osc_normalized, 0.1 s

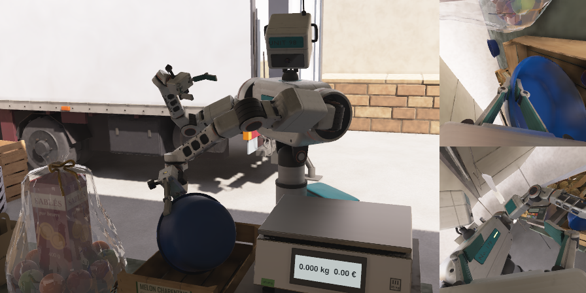R 394 -99 422, -40 91 -7, 84 34 -42, 144. L 716 349 84, 39 82 -41, -61 -10 -79, 10. Camera 1155 1763 657, -39 -89 -24, -91 41 -3

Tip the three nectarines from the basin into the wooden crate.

[0.000, 0.000, 0.000, 0.000, 0.000, 0.000, -1.00, 0.000, 0.000, 0.000, 0.000, 0.000, 0.000, 1.00]
